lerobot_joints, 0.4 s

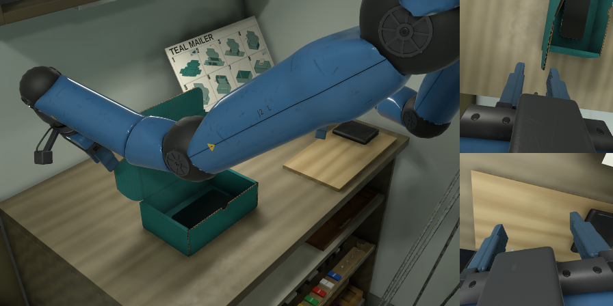R joints 24 14 89 2 -99 -47, 500 -397 100, 8 1 -100, 39 -92 3, 94. L joints 9 44 58 28 -103 -96, 673 207 217, 2 -46 -89, -100 3 -4, 35. Torso joints 744. Base. Camera -90 706 774, 55 -65 -53, -77 -64 -1
{"right_j1.pos": 24.4, "right_j2.pos": 14.0, "right_j3.pos": 89.4, "right_j4.pos": 2.3, "right_j5.pos": -99.2, "right_j6.pos": -46.9, "right_grip.pos": 100, "left_j1.pos": 9.0, "left_j2.pos": 43.6, "left_j3.pos": 57.6, "left_j4.pos": 27.7, "left_j5.pos": -102.9, "left_j6.pos": -95.6, "left_grip.pos": 37, "t1.pos": 744.0, "forward.pos": 0.0, "left.pos": 0.0, "turn_left.pos": 0.0}

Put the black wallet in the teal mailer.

{"right_j1.pos": 36.5, "right_j2.pos": 19.6, "right_j3.pos": 80.2, "right_j4.pos": 2.8, "right_j5.pos": -96.0, "right_j6.pos": -43.0, "right_grip.pos": 100, "left_j1.pos": 9.0, "left_j2.pos": 43.6, "left_j3.pos": 57.6, "left_j4.pos": 27.7, "left_j5.pos": -102.8, "left_j6.pos": -95.6, "left_grip.pos": 37, "t1.pos": 744.1, "forward.pos": -0.1, "left.pos": -0.1, "turn_left.pos": 0.0}
